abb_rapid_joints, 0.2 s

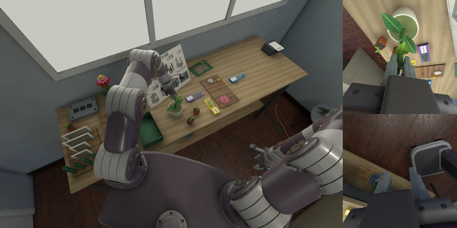R joints 37 50 30 104 0 -3 58, 306 -371 960, 0 0 -100, -100 8 0, 40. L joints 5 58 22 65 34 38 72, 559 158 1027, 8 -33 -94, 97 26 -1, 15. Torso joints 936. Base. Camera 8 18 1795, 48 14 -87, 28 -96 0
T_ROB_R: MoveAbsJ [36.7,49.8,29.7,103.7,0.1,-3.3,57.9], vmax, fine, tool0;
T_ROB_R: g_MoveTo 40.1;
T_ROB_L: MoveAbsJ [5.3,57.8,21.7,65.0,33.8,37.6,72.3], vmax, fine, tool0;
T_ROB_L: g_MoveTo 15.1;
Set_torso [936.1];
Set_base [0.0,0.0,0.0];

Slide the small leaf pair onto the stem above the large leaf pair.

T_ROB_R: MoveAbsJ [36.7,49.8,29.7,103.8,0.0,-3.4,57.9], vmax, fine, tool0;
T_ROB_L: MoveAbsJ [5.3,62.8,22.3,61.6,35.7,35.4,70.0], vmax, fine, tool0;
T_ROB_L: g_MoveTo 10.3;
